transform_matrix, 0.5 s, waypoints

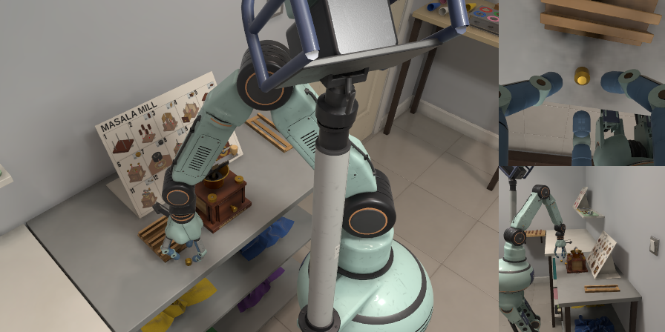R 308 267 52, 1 0 -100, -33 -94 0, 40, tips 0 -28 146, 24 14 147, -25 14 147. Base. Camera -315 669 1049, 51 -52 -68, -70 -72 2
matrix: 0.943 -0.333 0.006 0.308 -0.333 -0.943 0.001 0.267 0.005 -0.003 -1.000 0.052; gripper: 0.040; thumb: 0.000 -0.028 0.146; index: 0.024 0.014 0.147; middle: -0.025 0.014 0.147
base: 0.000 0.000 0.000

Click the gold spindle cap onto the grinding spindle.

matrix: 0.946 -0.324 0.003 0.308 -0.324 -0.946 0.001 0.267 0.002 -0.002 -1.000 0.018; gripper: 0.029; thumb: 0.000 -0.023 0.146; index: 0.019 0.011 0.145; middle: -0.018 0.010 0.146
base: 0.000 0.001 0.000
